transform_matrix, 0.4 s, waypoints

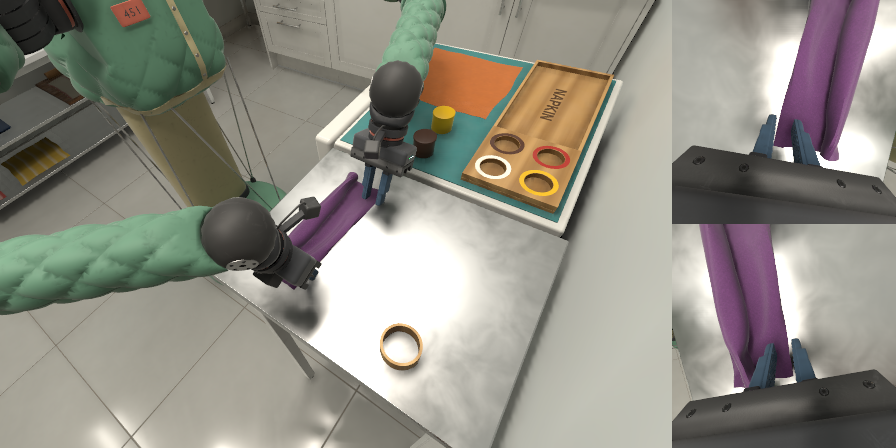R 779 -188 16, -3 34 -94, 100 9 0, 22. L 771 22 16, 3 -34 -94, -100 -8 0, 22. Camera 1054 -334 532, -46 39 -80, 74 66 -10
right matrix: -0.084 0.996 -0.031 0.779 0.937 0.090 0.337 -0.188 0.339 -0.001 -0.941 0.016; gripper: 0.022
left matrix: 0.079 -0.996 0.028 0.771 -0.935 -0.084 -0.344 0.022 0.345 0.001 -0.939 0.016; gripper: 0.022

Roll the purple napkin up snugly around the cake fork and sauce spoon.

right matrix: -0.086 0.996 -0.028 0.772 0.937 0.090 0.338 -0.188 0.339 0.002 -0.941 0.013; gripper: 0.004
left matrix: 0.082 -0.996 0.030 0.763 -0.935 -0.088 -0.343 0.021 0.344 0.000 -0.939 0.013; gripper: 0.005
